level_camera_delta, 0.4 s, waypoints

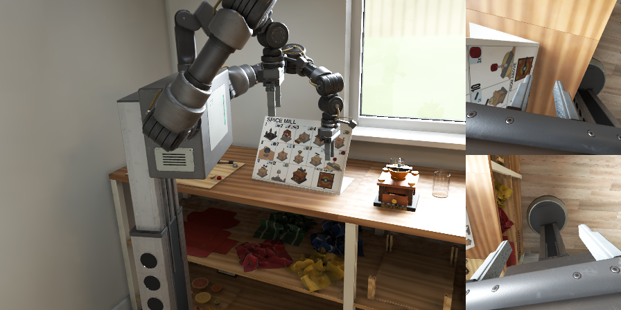R 106 288 1249, 0 100 0, -23 0 -97, 110. L 348 581 1608, -1 100 0, -51 -1 -86, 35. Base. Camera 755, -2 33 95, 100 6 0

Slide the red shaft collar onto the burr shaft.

R498500500500500500500 L498499500500500500500 B390492588
